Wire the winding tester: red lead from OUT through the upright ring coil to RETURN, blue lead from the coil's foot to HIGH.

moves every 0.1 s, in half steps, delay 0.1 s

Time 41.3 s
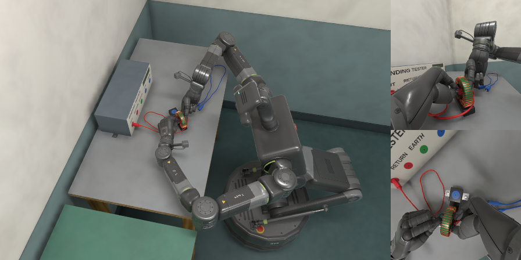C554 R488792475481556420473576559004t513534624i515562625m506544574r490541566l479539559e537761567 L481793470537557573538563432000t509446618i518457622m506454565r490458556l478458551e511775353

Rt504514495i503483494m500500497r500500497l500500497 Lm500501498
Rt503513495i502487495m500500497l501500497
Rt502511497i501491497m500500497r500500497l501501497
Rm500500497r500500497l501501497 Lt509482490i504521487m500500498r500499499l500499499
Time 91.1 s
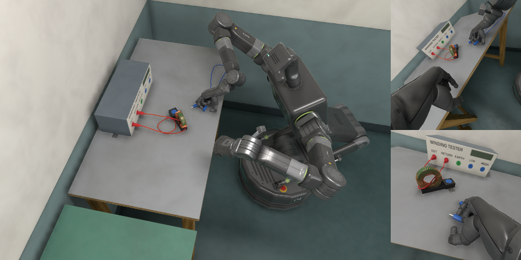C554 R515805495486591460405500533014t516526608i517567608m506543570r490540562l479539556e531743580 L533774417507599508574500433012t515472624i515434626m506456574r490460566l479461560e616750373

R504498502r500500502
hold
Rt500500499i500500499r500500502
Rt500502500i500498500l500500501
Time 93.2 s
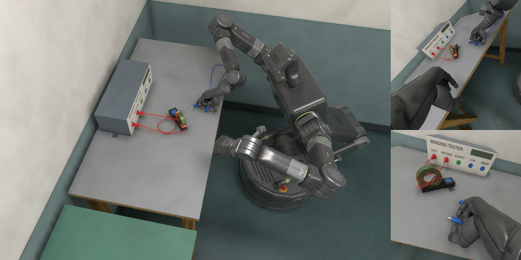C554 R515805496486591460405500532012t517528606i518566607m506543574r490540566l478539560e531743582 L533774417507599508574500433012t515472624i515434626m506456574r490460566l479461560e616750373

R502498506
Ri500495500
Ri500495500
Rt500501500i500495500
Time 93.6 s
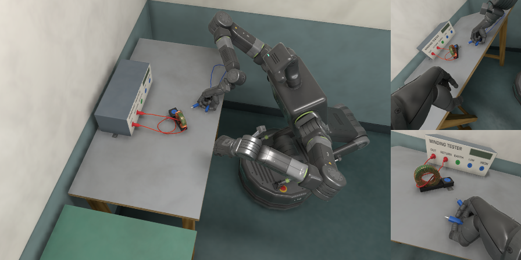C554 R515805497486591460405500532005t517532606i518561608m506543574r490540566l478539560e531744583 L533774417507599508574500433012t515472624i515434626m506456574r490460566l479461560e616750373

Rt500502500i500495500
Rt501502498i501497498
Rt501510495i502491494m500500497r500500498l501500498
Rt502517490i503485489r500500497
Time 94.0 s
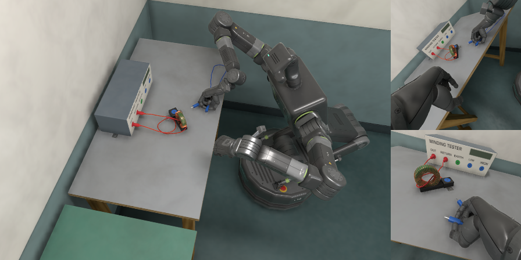C554 R515805497486591460405500532002t517533606i519557608m506543574r490540566l478539560e531744583 L533774417507599508574500433012t515472624i515434626m506456574r490460566l479461560e616750373

Rt503519489i504483488m500500497l501500497
Rt503520488i504481487m500500497r500500497
Rm500500497r500500497l501500497
Rm500500497r500500497
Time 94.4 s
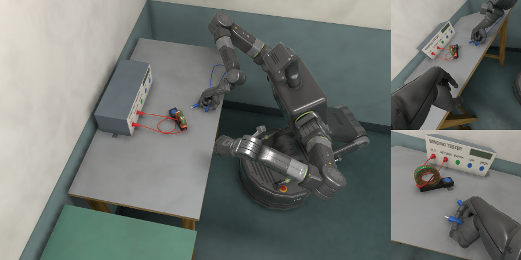C554 R515805496486591460405500532001t518534606i518557607m506543571r490540563l479539557e531744583 L533774417507599508574500433012t515472624i515434626m506456574r490460566l479461560e616750373

Rt501520488m500500497r500500497l500500498
R502494502m500500497r500500497l500500498
R500478502498500498500
R494458504498502496500m500500497r500501498l500501498
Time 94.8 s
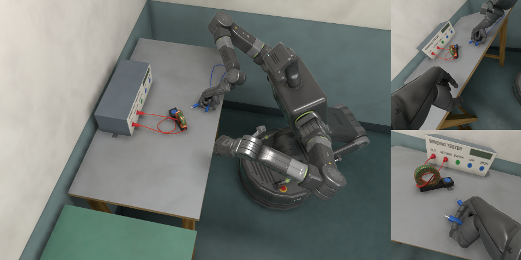C554 R515804496487591460405500532001t518534606i518557608m507543566r491540559l479539553e532743583 L533774417507599508574500433012t515472624i515434626m506456574r490460566l479461560e616750373

R488446505497510490500
R482444507493520482500
R478452507491526477500m500501499r499501499l500501499
R480462505491526475500
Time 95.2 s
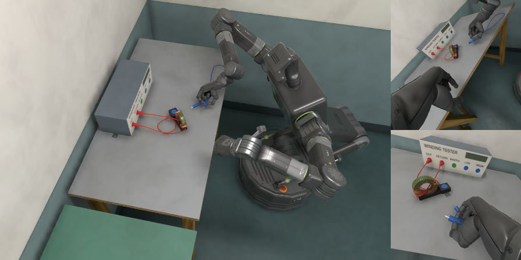C554 R512794497491590458410511541001t518534606i518557608m507543564r491541557l479540552e534741586 L533774417507599508574500433012t515472624i515434626m506456574r490460566l479461560e616750373

R482470503491524475500
R482474505491526475500m500501499r500502499l500501499e500494494
R484478503491526475500e500494492
R484480503491526475500
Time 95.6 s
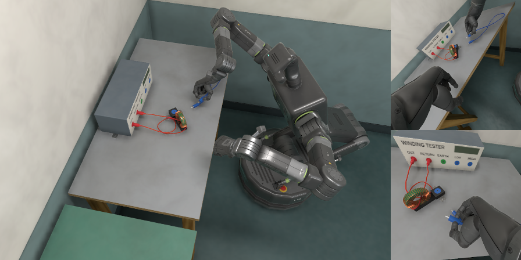C554 R508788498499588453421528555002t518534606i518557608m506544563r490542556l478541551e534740585 L533774417507599508574500433012t515472624i515434626m506456574r490460566l479461560e616750373

R482482503491526475500
R482480503491526475500
R484484503491526477500
R486486503491526477500
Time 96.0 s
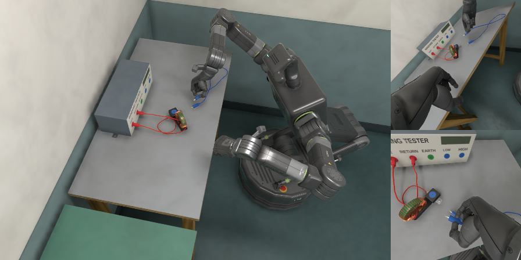C554 R504784498506584447442547567002t518534606i518557608m506545562r490543556l478542551e533740582 L533774417507599508574500433012t515472624i515434626m506456574r490460566l479461560e616750373

R486488503491526475500
R484488501491526475500
R484488501491526475500
R486488501489526475500
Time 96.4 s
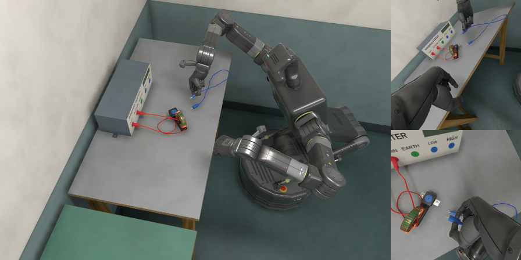C554 R501782498509580441463558573002t518534606i518557608m506545562r490543556l478542551e532741581 L533774417507599508574500433012t515472624i515434626m506456574r490460566l479461560e616750373

R486490501489526475500
R486490501491526475500
R486490499491526477500
R486492499491526477500
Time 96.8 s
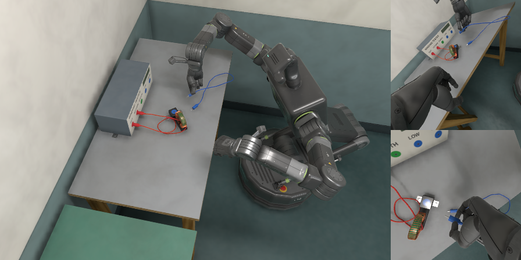C554 R498779497511574433490568573002t518534606i518557608m506545562r490543556l478542551e530743579 L533774417507599508574500433012t515472624i515434626m506456574r490460566l479461560e616750373

R486492499491526475500e493506488
R486492499491526475500e493506488
R488494499491524475500e494508492
R488496499489524475500e490516493
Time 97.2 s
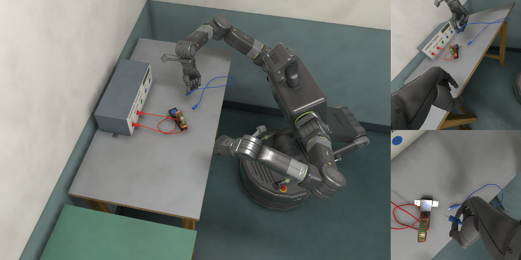C554 R494778496510567427516572568002t518534606i518557608m506545562r490543556l478542551e529744577 L533774417507599508574500433012t515472624i515434626m506456574r490460566l479461560e616750373

R486494499489526475500e490516493
R486494499491526475500
R488496497491526475500
R488496497491526475500
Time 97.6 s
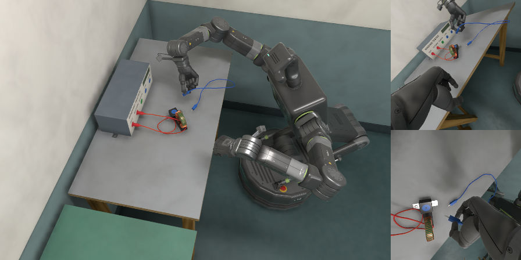C554 R491777495507560421542571557002t518534606i518557608m506545562r490543556l478542551e527747576 L533774417507599508574500433012t515472624i515434626m506456574r490460566l479461560e616749373

R488496497491526475500
R488496497489526477500
R488498497489526477500
R488498497491526475500
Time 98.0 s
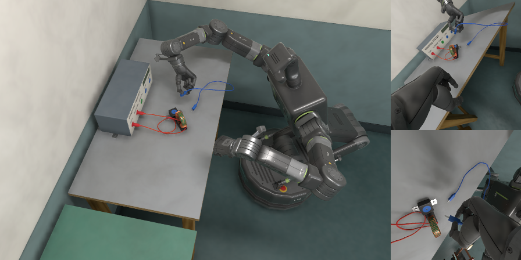C554 R488776494501554416564564542002t518534606i518557608m506545562r490543556l478542551e526750575 L533774417507599508574500433012t515472624i515434626m506456574r490460566l479461560e616750373

R488498495491526475500
R490500493491526475500
R488500493489526475500
R488502495489526475500
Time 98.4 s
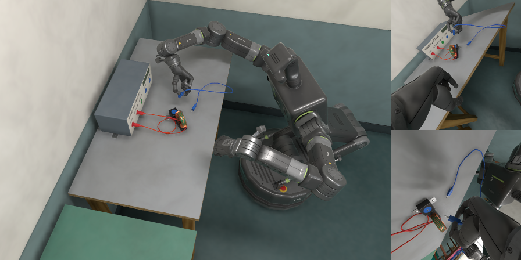C554 R484776492493548413583551521002t518534606i518557608m506545562r490543556l478542551e524755577 L533774417507599508574500433012t515472624i515434626m506456574r490460566l479461560e616750373

R488502495491526475500
R490502493491526475500
R490506491491526475500
R488508491489526477500
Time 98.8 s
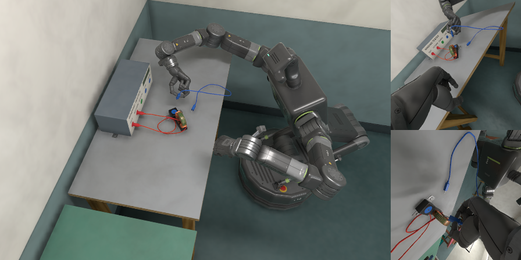C554 R481777491484545412594535501002t518534606i518557608m506545562r490543556l478542551e524759579 L533774417507599508574500433012t515472624i515434626m506456574r490460566l479461560e616750373

R486510491489526477500e499516512
R488514491491524475500
R489522489491524475500
R489530487491524479500
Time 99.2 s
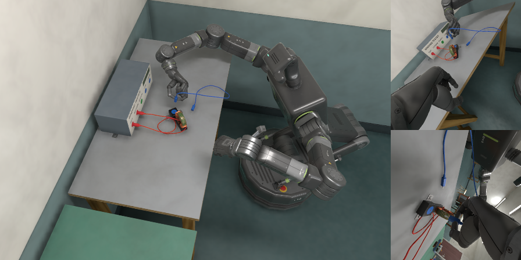C554 R478780489476543413597519483002t518534606i518557608m506545562r490543556l478542551e524761581 L533774417507599508574500433012t515472624i515434626m506456574r490460566l479461560e616750373

R492536492495516488500
R494536496498506494500
R498522498
hold
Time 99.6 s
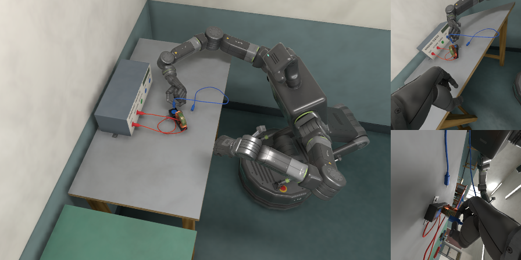C554 R475788486471542414595507471002t518534606i518557608m506545562r490543556l478542551e523767583 L533774417507599508574500433012t515472624i515434626m506456574r490460566l479461560e616750373

hold
hold
hold
R502498502t500520488i504481487
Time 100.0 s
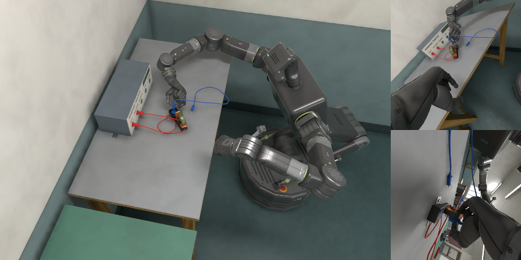C554 R475788486471542414595508471002t518534606i518557608m506545562r490543556l478542551e523767583 L533774417507599508574500433012t515472624i515434626m506456574r490460566l479461560e616750373

R502500502
R502504502
R500506502498500500500
R500506502
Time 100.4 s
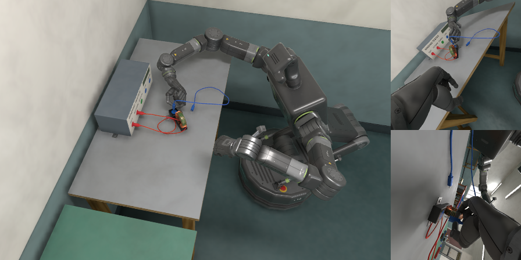C554 R475789486471542414595508471002t517535606i519557608m506545562r490543556l478542551e523767583 L533774417507599508574500433012t515472624i515434626m506456574r490460566l479461560e616750373

R500508502
R502508502
R502508500
R502508500
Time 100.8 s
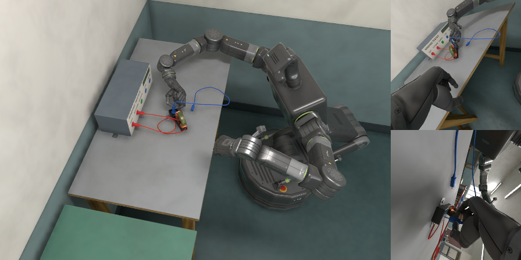C554 R475791487471541414595507471002t516535606i519557608m506545562r490543556l478542551e523769583 L533774417507599508574500433012t515472624i515434626m506456574r490460566l479461560e616750373

R502512502
R500516502
R498518502t504518489i504480485
R498522502
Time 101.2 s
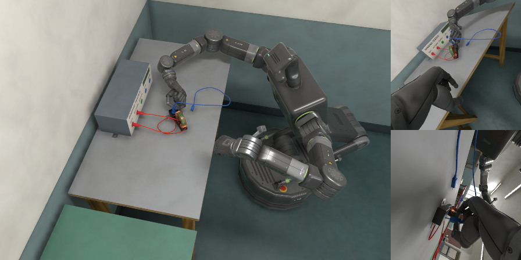C554 R475792486470541414595507471001t514536605i519558609m506545562r490543556l478542551e523770583 L533774417507599508574500433012t515472624i515434626m506456574r490460566l479461560e616750373

R498524504
R500498502
Rt508518490i504480486
hold
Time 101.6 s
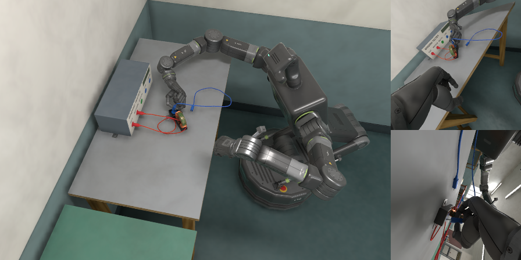C554 R475793486471542414595507471000t513535605i519557608m506545562r490543556l478542551e523770583 L532775417507599508574500433012t515472624i515434626m506456574r490460566l479461560e616750373

hold
hold
Rt506519488i504482488
hold
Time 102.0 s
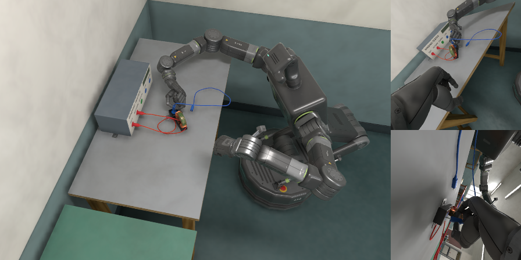C554 R475792486471542414595507471000t515535606i519556608m506545562r490543556l478542551e523770583 L533774417507599508574500433012t515472624i515434626m506456574r490460566l479461560e616750373

hold
hold
R502502502
R502506502
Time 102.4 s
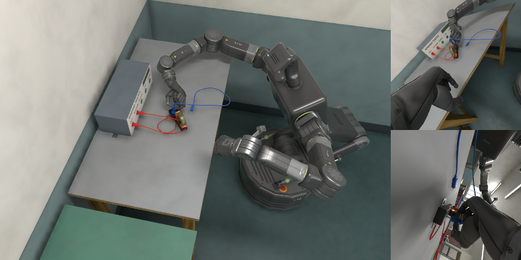C554 R475792486471541414595507471000t515535605i518557608m506545562r490543556l478542551e523770583 L533774417507599508574500433012t515472624i515434626m506456574r490460566l479461560e616750373

R502510502
R500514502
R498518502
R498522504
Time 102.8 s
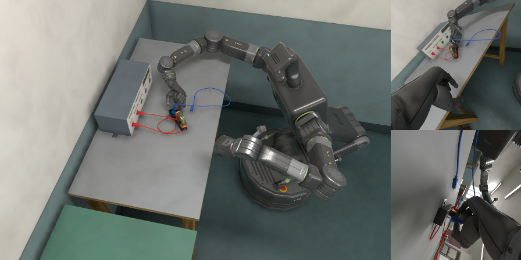C554 R475793486471541414595507471000t514536605i518557608m506545562r490543556l478542551e523770583 L533774417507599508574500433012t515472624i515434626m506456574r490460566l479461560e616750373

R498526504
R496528506
R496528508
R493526510
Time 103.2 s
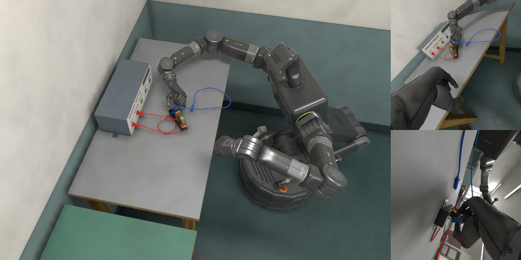C554 R476794485471541413596507471000t511536605i518557608m506545562r490543556l478542551e523771583 L533774417507599508574501433012t515472624i515434626m506456574r490460566l479461560e616750373

hold
hold
Rt512516491i504483488
hold
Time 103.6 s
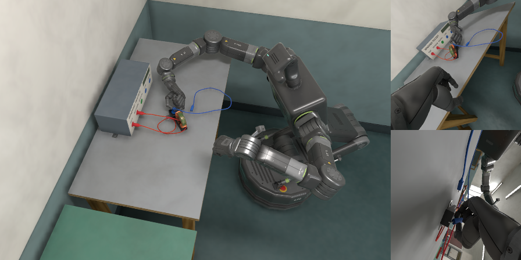C554 R474797487470542414595507471000t509537604i519555607m506545562r490543556l478542551e523772583 L532774417507599508574500433012t515472624i515434626m506456574r490460566l479461560e616750373

hold
R512484505502498502500t511515492i503484489
R519466511506494504500t511514493i503486490
R525458519510486507500t510512494i502487492
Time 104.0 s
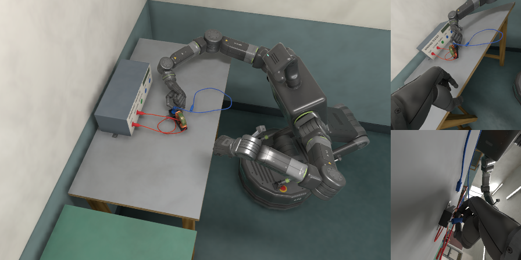C554 R475795488471543414596509472000t511537604i519556608m506545562r490543556l478542551e523771584 L532774417507599508574500433012t515472624i515434626m506456574r490460566l479461560e616750373

R525466525517478511500t507512494i502487492
R523476527521474513500t505512494i502487492
R521482525521474515500t504511494i502488492
R519486525521474515500
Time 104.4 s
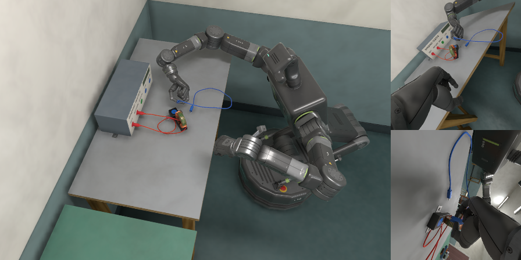C554 R481789494482553417597521492000t515535605i518557608m506545562r490543556l478542551e524763582 L533774417507599508574500433012t515472624i515434626m506456574r490460566l479461560e616750373

R515488523521474515500i502489493
R513490523523474513500t503511495
R511490523523476513500t502510495
R509492521523476515500e500472468
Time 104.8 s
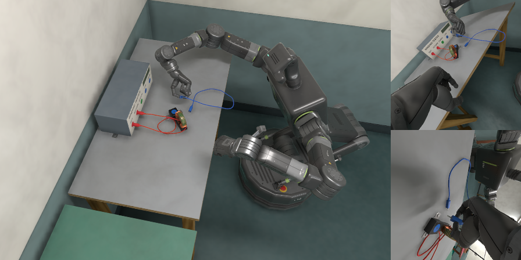C554 R484787498490563423595530513001t516535605i518557608m506545562r490543556l478542551e524758578 L533774417507599508574500433012t515472624i515434626m506456574r490460566l479461560e616750373

R507494520521474515500e502472468
R507494520521474513500
R505498520523474513500
R503498520523474515500
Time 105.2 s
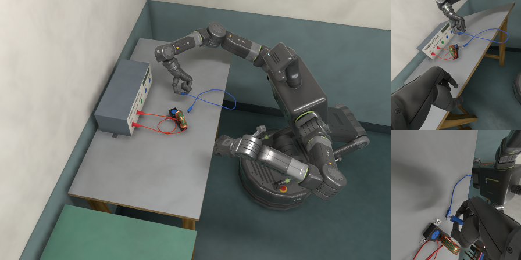C554 R485787503497576435585536539001t516535605i519557608m506545562r490543556l478542551e524751571 L533774417507599508574500433012t515472624i515434626m506456574r490460566l479461560e616749373

R501496520521474515500
R501498518521474515500 L502498502
R501500518523476515500
R499500518523476515500t501510495e508474472
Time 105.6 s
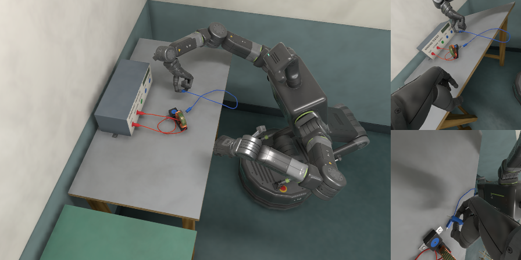C554 R485787507500584446573537557001t516535605i519557608m506545562r490543556l478542551e525748568 L533774417507599508574500433012t515472624i515434626m506456574r490460566l479461560e616749373

R497500520523474515500e512468473
R495500520521474515500e511470475
R493502518521474515500t501510495e511474475
R491506518523474513500e510480472
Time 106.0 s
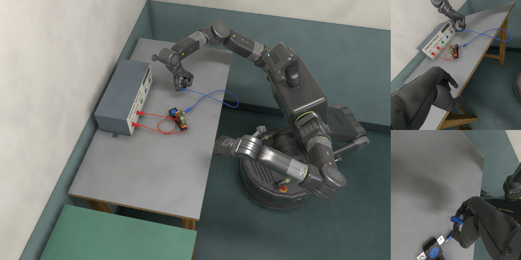C554 R484788512499592460556534576001t515535605i519557608m506545562r490543556l478542551e527742563 L533774417507599508574500433012t515472624i515434626m506456574r490460566l479461560e616749373

R491504518521474513500e505486478
R489506519521476515500
R487508519521476515500
R485510519523474515500
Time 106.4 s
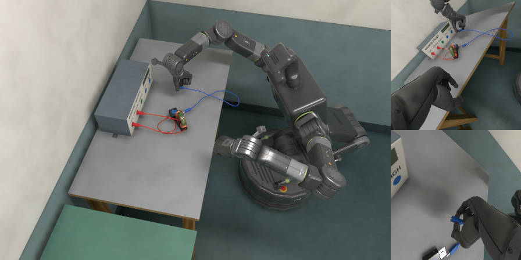C554 R481789516495597475537525590001t514535605i519557608m506545562r490543556l478542551e529738560 L533774417507599508574500433012t515472624i515434626m506456574r490460566l479461560e616750373

R483512517521474515500
R481512517521474515500
R477516519521474515500
R473522519521476515500
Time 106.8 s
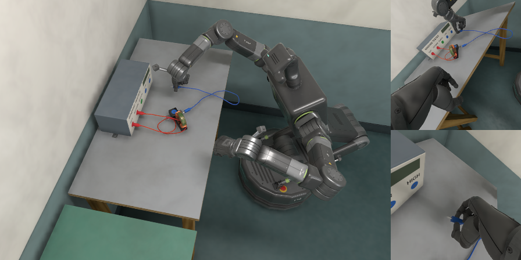C554 R476793520488599490516512598001t514535605i519557608m506545562r490543556l478542551e530737558 L533774417507599508574500433012t515472624i515434626m506456574r490460566l479461560e616750373

R473528519519478513500
R477530515514484509500
R483530511508492506500
R492520506e488520499
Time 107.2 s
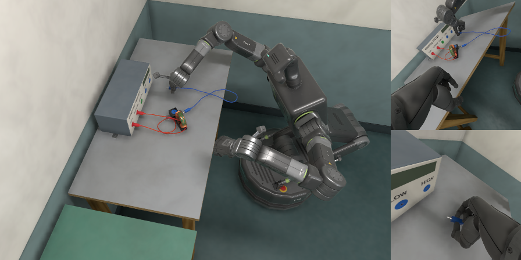C554 R470800523480598500501500600001t514535605i519557608m506545562r490543556l478542551e529739558 L533774417507599508574500433012t515472624i515434626m506456574r490460566l479461560e616750373

hold
Rt501510495
hold
hold
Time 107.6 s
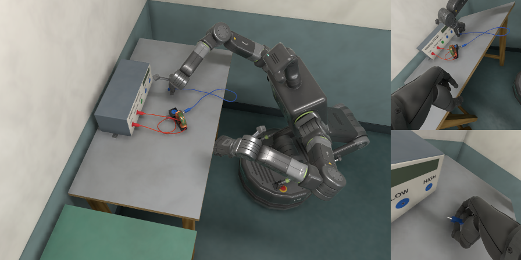C554 R470801524480598501501500600001t513535605i519557608m506545562r490543556l478542551e528740558 L533774417507599508574500433012t515472624i515434626m506456574r490460566l479461560e616750373

hold
hold
R502508502
R502518502
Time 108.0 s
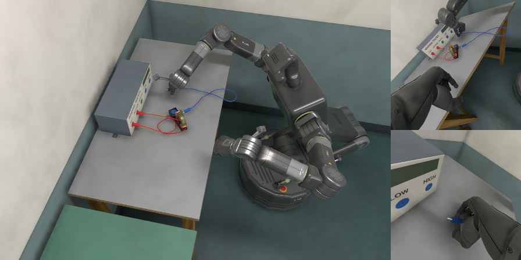C554 R470801523480598500501500600000t512536605i519557608m506545562r490543556l478542551e528740558 L533774417507599508574500433012t515472624i515434626m506456574r490460566l479461560e616750373

R500522504
R500518504t502507496i502491495
R502510502t501502499i501497499
Rt500499500i499500500
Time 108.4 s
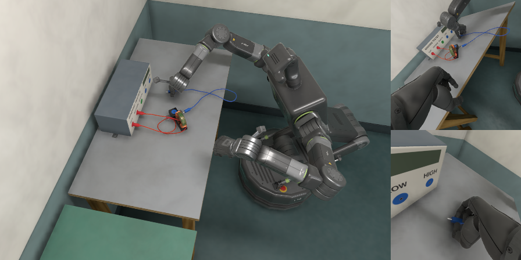C554 R470806524480598501501500600000t512536605i519557608m506545562r490543556l478542551e527742558 L533774417507599508574500433012t515472624i515434626m506456574r490460566l479461560e616750373

Rt500498500i499501500
Rt500498500i500501499
Rt500497500i500502499
Rt500494500i499507499m500499502r500499501l500499501
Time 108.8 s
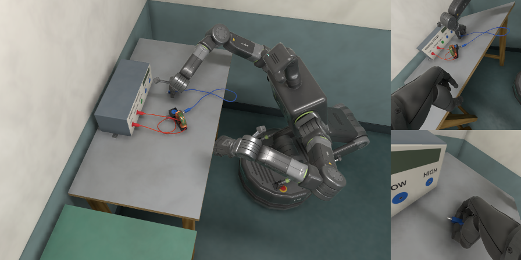C554 R470806524480598500501500600005t512533606i519559608m506545562r490543556l478542551e527742558 L533774417507599508574500433012t515472624i515434626m506456574r490460566l479461560e616750373

Rt503493502i499508500m500499506r500499502
Rt504496501i499505500r500498506l500499504
Rt504500500m500500506r500499504l501497505
Rm500500506l501498506
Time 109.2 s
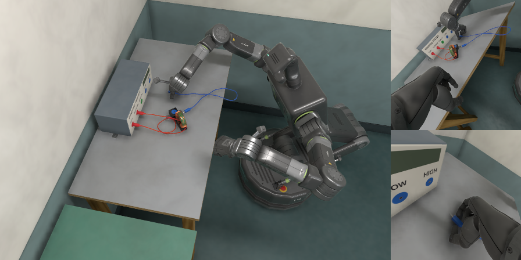C554 R470806524480598500501500600014t515527607i517566608m506544568r490541560l478541553e527742558 L533774417507599508574500433012t515472624i515434626m506456574r490460566l479461560e616750373

Rr500498503l500500503
Rt501500500m500500503r500498503l500501503
R502498502500494504500m500500502r500499503l501500502
R504498504497488510500l501500501
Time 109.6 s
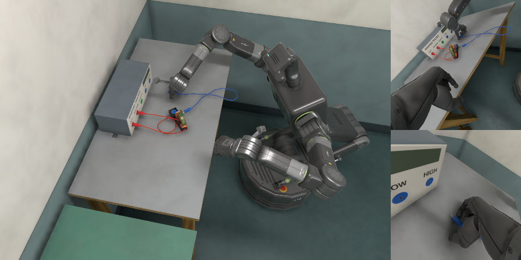C554 R470806524479598500500500600012t517528606i517566608m506544573r490539564l478540558e527742558 L533774417507599508574500433012t515472624i515434626m506456574r490460566l479461560e616750373

R506496504497482514500r500501501l500500501
R506496504497476518500r500501501
R506498504497474522500r500501501
R506500504497474520500
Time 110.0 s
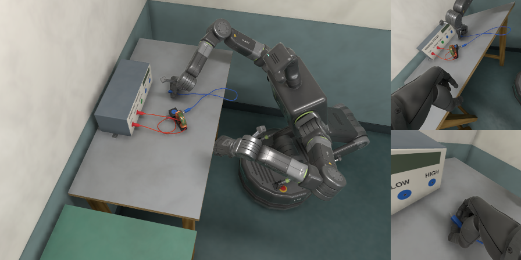C554 R470805524467594494483501599012t517528606i517566608m507544574r490540565l478539560e529739567 L533774417507599508574500433012t515472624i515434626m506456574r490460566l479461560e616750373

R506500504497480516500r500500501e502508536
R506498502497488510500
R504498502498494506500
hold
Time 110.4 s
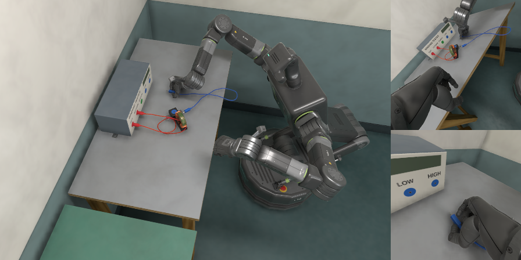C554 R471806524460591488473500596012t517528606i517566608m507544574r490540566l478539560e530740572 L533774417507599508574500433012t515472624i515434626m506456574r490460566l479461560e616750373

hold
hold
hold
R502496502500508500500
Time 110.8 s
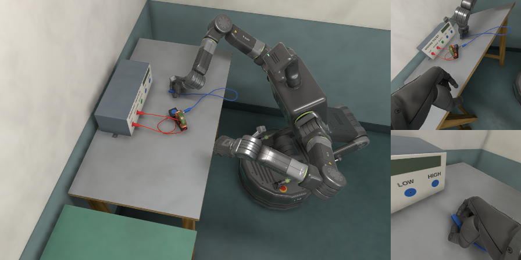C554 R471805524459591488472500596012t517528606i517566608m507544574r490540566l478539560e530739573 L533774417507599508574500433012t515472624i515434626m506456574r490460566l479461560e616750373

R504496502500516500500
R504498500500524500500
R504498500500532500500
R502496498500536500500
